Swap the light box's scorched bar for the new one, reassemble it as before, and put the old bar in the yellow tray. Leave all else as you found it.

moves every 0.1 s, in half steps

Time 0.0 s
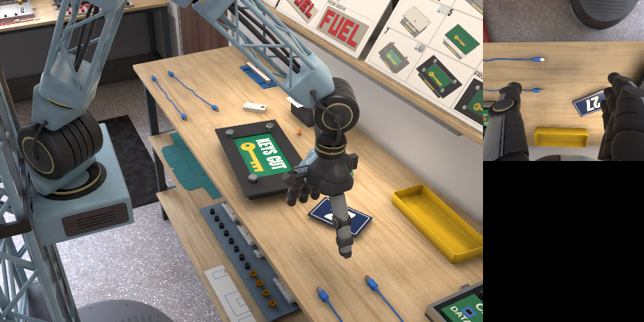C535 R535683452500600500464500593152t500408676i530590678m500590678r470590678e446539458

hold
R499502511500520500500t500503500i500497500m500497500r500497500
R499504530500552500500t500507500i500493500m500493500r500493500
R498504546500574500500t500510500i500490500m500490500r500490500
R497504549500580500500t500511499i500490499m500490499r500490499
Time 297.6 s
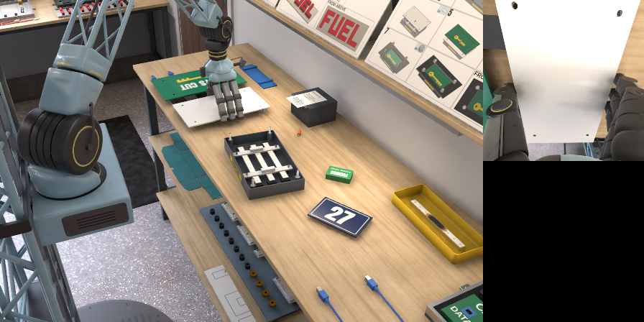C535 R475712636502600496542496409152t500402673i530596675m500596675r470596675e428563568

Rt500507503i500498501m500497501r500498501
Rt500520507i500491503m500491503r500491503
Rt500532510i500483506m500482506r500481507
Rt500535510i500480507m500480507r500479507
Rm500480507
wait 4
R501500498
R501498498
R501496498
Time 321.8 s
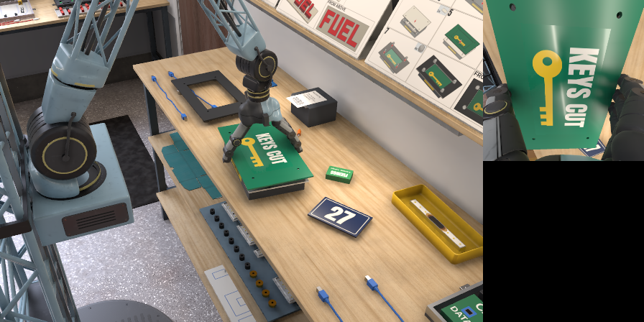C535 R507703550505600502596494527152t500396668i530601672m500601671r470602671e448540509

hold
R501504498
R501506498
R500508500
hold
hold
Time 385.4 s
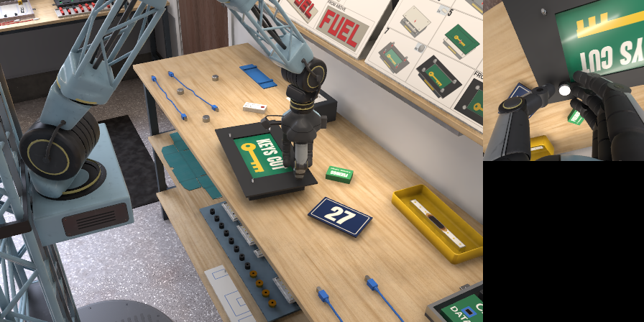C535 R530699525500600500493500600031t500472676i530526678m500526678r470526678e464547479

R501500498500404500500
R500500500500404500500
R502500501500404500500
R502500501500404500500t500501500
R502500501500404500500t500504500i500497500m500497500r500497500
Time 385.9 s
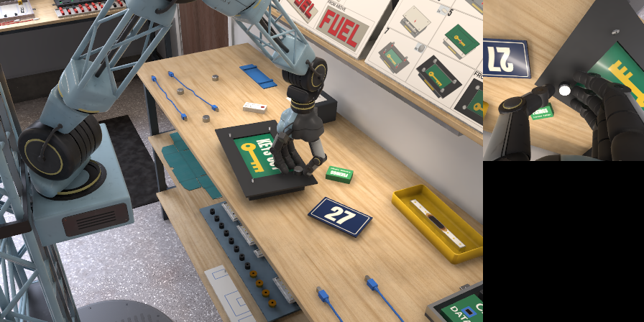C535 R531699525500600500416500555031t500472676i530526678m500526678r470526678e468551467

R502500501500406500500t500506500i500496500m500496500r500496500
R500500500500418500500i500496500m500496500r500496500
R500500500500452500500t500505500i500496500m500501500r500496500
Rt500501499i500501500m500499499r500501500
Rt500504498i500499499m500498499r500499499
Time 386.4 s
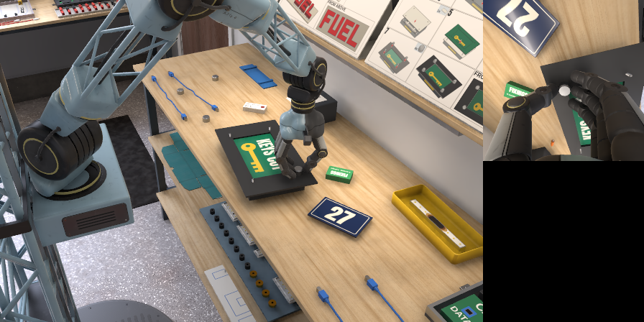C535 R531699525500600500400500500024t500478676i530521678m500525678r470521678e471555460

Rt500508497i500497499m500494499r500497499
R500500500500512500500t500511496i500495499m500493499r500495499
R500500500500548500500i500496499m500493498r500496499
R498500499500582500500t500509497i500496499m500491498r500496499
R497500501500596500500m500490497e486480540
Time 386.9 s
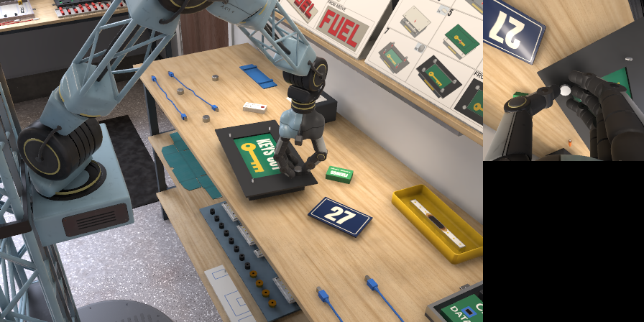C535 R531699525500600500406500533019t500482674i530517676m500524678r470517676e469552464

R497500501500596500500
R498502499500596500500
R497502501500596500500t500508497i500499500r500499500
R497502501500596500500m500490497
R499500502500596500500t500507498m500491498
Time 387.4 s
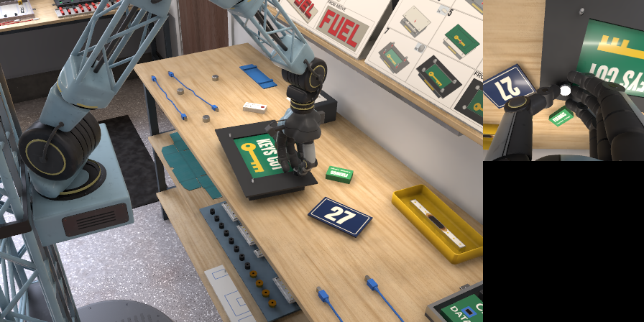C535 R530699524500600500469500595018t500482674i530515676m500524678r470515676e465547476

R499502502500596500500t500506498
R499502502500594500500t500504499i500502501m500493498r500502501
R501502503500594500500t500501500i500503501m500494499r500503501
R501502503500596500500i500503501r500503501
R501502503500596500500
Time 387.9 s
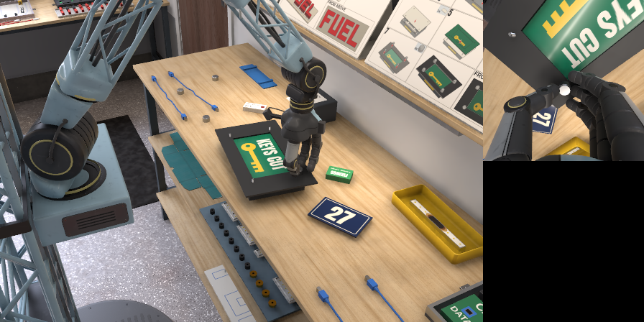C535 R530699525500600500556500583019t500480675i530517677m500523678r470517677e461545487

R500502500500596500500t500503499
R500502500500596500500m500496498
R501504503500596500500
R502504501500596500500
R502502501500594500500m500496499
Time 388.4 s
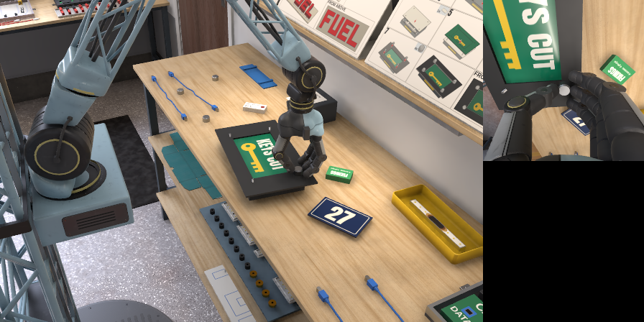C535 R530699525500600500600500506020t500480675i530518677m500523678r470518677e458543497

R502502501500594500500e494500531
R502502501500596500500
R502502501498596499500
R502502501498596499500
R502504501500596500500
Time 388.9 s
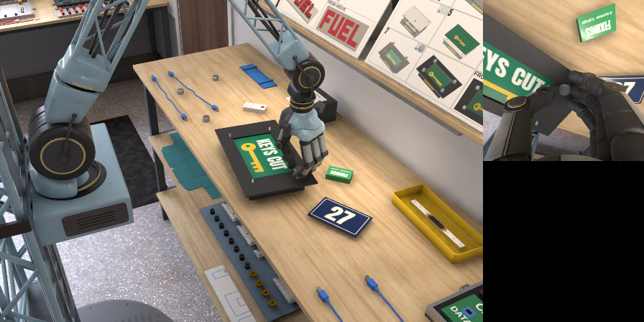C535 R530699526500600500566500425020t500480675i530518677m500523678r470518677e455543507

R503504499500596500500
R503502499500596500500
R503504499499596502500
R501504498499598502500
R500504500497600501500
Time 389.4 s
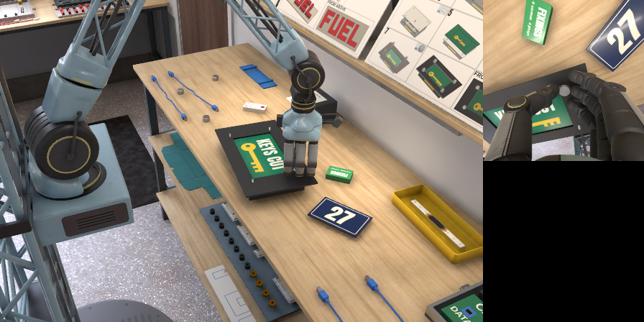C535 R531699525500600500481500402020t500480675i530518677m500523678r470518677e453545517

R498504499498600499500e491508538
R501504498500578500500
R500502500500538500500
R500502500
hold
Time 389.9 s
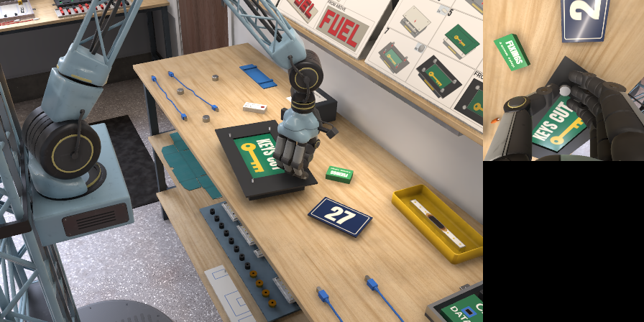C535 R531699525500600500432500427020t500481675i530518677m500524678r470518677e451546523

Rm500494498
R499502502500496500500t500502500m500497499
R499502502500492500500t500501500m500500501
R498502499499484502500t500499500m500501500
R498502499499474502500i500501500r500501500
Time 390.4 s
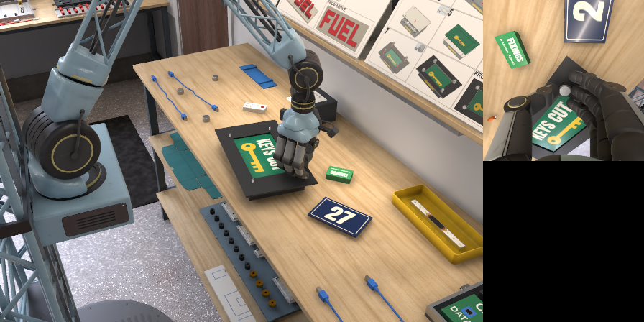C535 R531699525500600500437500423022t500480675i530518677m500525679r470518677e451546522

R498504499500452500500t500498500i500502500m500501500r500502500
R498502499500426500500t500498500i500503500m500502500r500503500
R497500501500408500500t500494500i500505500m500505500r500505500
R499500502500404500500t500493500i500506501m500503500r500506501
R498498499500404500500m500501500
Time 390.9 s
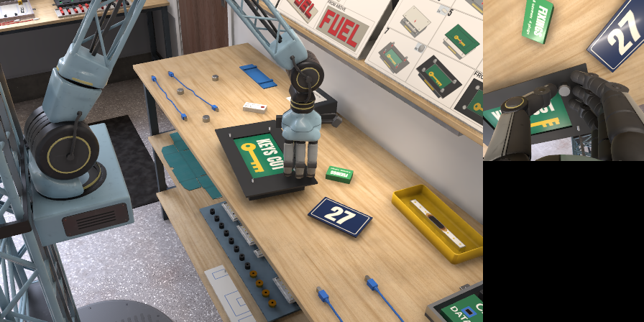C535 R531699526500600499501499400031t500475676i530522677m500529679r470522677e453544515

R498498499502404501500m500498500
R498500499502404501500t500499500i500502500r500502500
R500500500500404500500
R500500500500404500500
R498498499500404500500
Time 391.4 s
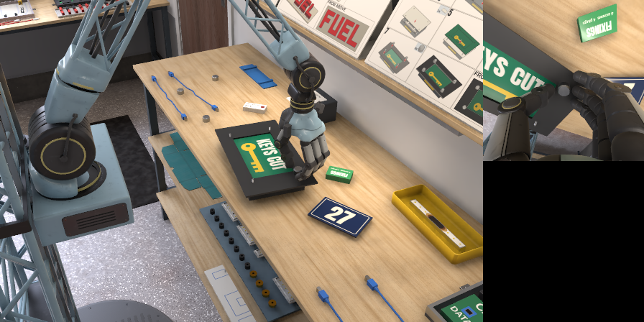C535 R530699526500600499580500440032t500471676i530526678m500527678r470526678e456544506

R499498497500404500500
R498500499502404501500e512500455
R498500499502406501500
R500500496500406500500
R501500498500404500500
